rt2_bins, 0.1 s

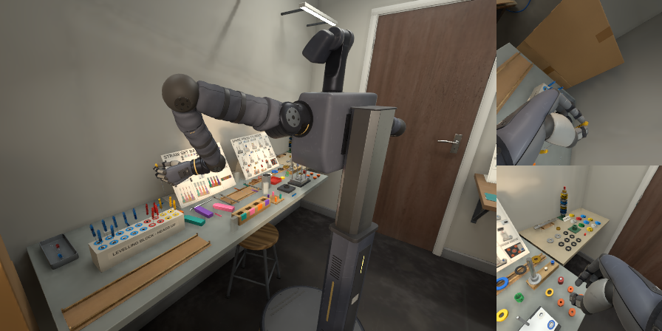R 459 -482 224, 37 21 -90, 50 -87 0, 5, tips 15 32 125, 15 61 125, 7 43 74, -10 40 66, -21 39 59. L 371 561 321, 92 39 -2, 38 -87 32, 0, tips 15 -35 124, 16 -56 126, 7 -43 72, -9 -40 63, -22 -40 57. Base. Camera -482 758 603, 77 -55 -32, -58 -81 1

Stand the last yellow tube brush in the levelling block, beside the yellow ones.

0 128 128 128 128 128 128 240 128 128 128 128 128 128 128 128 128 128 128 128 128 128 128 133 123 114 138 140 120 255 128 128 128 128 128 128 128 128 128 128 128 128 128 128 128 128 128 128
